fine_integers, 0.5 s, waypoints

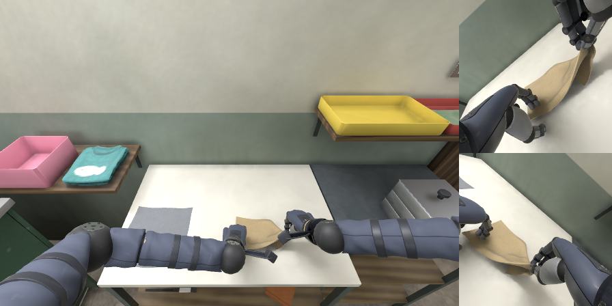R 483 -200 79, 3 5 -100, 99 10 4, 0, tips 16 48 122, 18 59 126, 3 46 121, -10 43 56, -22 42 51. L 471 -39 17, 7 -5 -100, -99 10 -7, 38, tips 15 -21 124, 24 -73 125, 6 -73 125, -10 -40 66, -21 -39 60. Base. Head 0 40. Camera 135 0 722, 77 0 -64, 0 -100 0
48312,-20030,7877,-20952,-23281,-958,0,1642,4774,12156,1777,5905,12639,287,4644,12122,-1017,4341,5575,-2185,4189,5078,47139,-3899,1664,-20976,23154,-1338,3766,1492,-2068,12445,2407,-7340,12529,587,-7328,12522,-951,-4040,6636,-2142,-3928,5982,0,0,0,-6,6968

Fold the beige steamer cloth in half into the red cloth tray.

48328,-20019,7848,-20943,-23278,-949,0,1922,7094,10845,1952,3704,11739,517,3994,11702,-1030,4370,5554,-2136,4162,5128,47534,-3965,1425,-20988,23162,-1329,470,1674,-4517,11831,2290,-6106,12313,585,-6114,12207,-951,-4040,6336,-2044,-3928,5654,-2,0,-3,13,6969
